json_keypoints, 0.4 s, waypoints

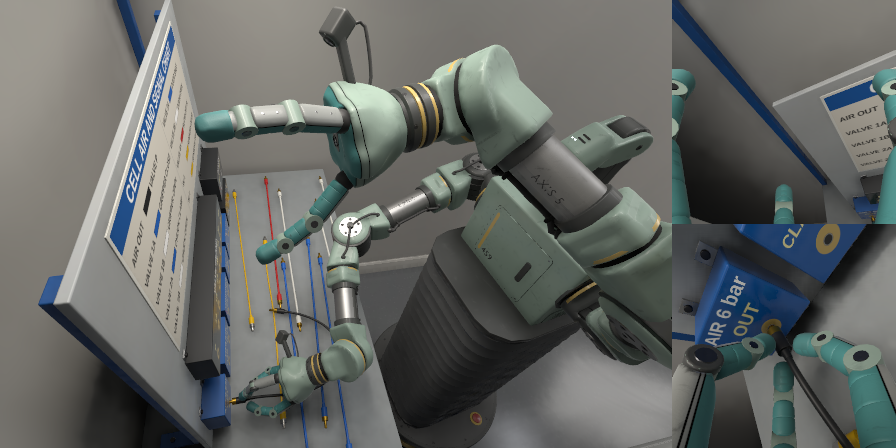R 708 37 926, 89 -10 -45, -45 4 -89, 19, tips 0 -17 147, 15 9 146, -15 9 147. L 655 42 1536, 98 0 -17, 0 -100 0, 142, tips 0 82 147, 71 -41 147, -71 -41 147. Base. Camera 673 287 1732, -29 -61 -74, -93 35 8
{"right": {"points": [601.6, 49.9, 980.6, 716.5, 36.4, 943.5, 699.1, 38.1, 909.1], "thumb": [0.0, -16.9, 146.9], "index": [15.2, 8.5, 146.3], "middle": [-15.4, 8.5, 146.8]}, "left": {"points": [536.6, 41.9, 1556.5, 654.8, -39.0, 1535.4, 654.7, 123.1, 1535.8], "thumb": [0.0, 82.0, 146.6], "index": [71.1, -41.0, 146.5], "middle": [-71.1, -41.0, 146.5]}, "base": [0.0, 0.0, 0.000]}

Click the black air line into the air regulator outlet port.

{"right": {"points": [590.0, 56.0, 941.5, 710.1, 37.5, 941.0, 704.0, 38.2, 903.5], "thumb": [0.0, -16.8, 146.9], "index": [14.7, 9.2, 146.4], "middle": [-14.7, 8.1, 147.0]}, "left": {"points": [537.3, 41.6, 1556.0, 655.5, -39.4, 1534.7, 655.4, 122.7, 1535.5]}, "base": [-0.1, 0.1, 0.000]}
